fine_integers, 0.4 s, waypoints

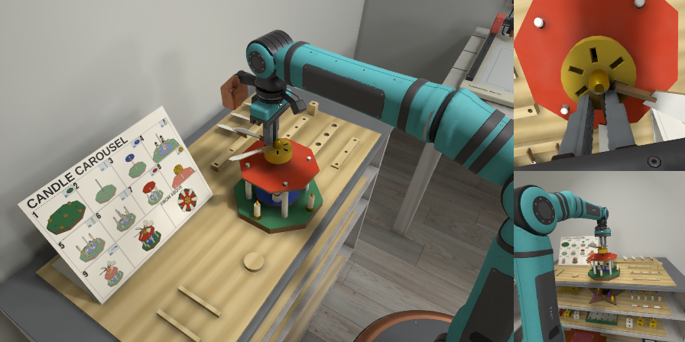R 649 -160 213, -3 0 -100, 8 100 0, 14. Base. Camera 323 521 834, 34 -63 -70, -88 -48 0
64923,-15978,21253,-1229,-31057,-10,1373,0,0,0

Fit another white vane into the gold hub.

64837,-15959,21922,-1219,-31151,-22,1373,1,3,2
